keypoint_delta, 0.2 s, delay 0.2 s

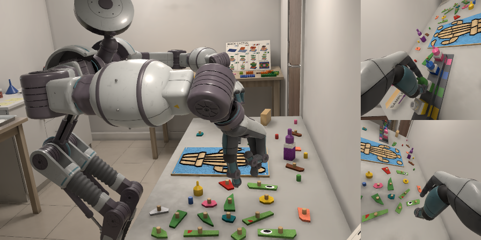R 123 364 732, 0 100 0, 77 0 64, 25, tips 21 26 154, 23 89 155, 9 54 93. L 230 453 1606, 3 100 1, -57 1 82, 10, tips 23 -37 153, 24 -80 154, 9 -55 78. Base. Camera 557, -2 29 96, 100 8 0

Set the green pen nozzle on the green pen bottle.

R500500500t500500500i501500500m500500500 L503501501516500491480500500t502473491i504528490m500500500 B500500500
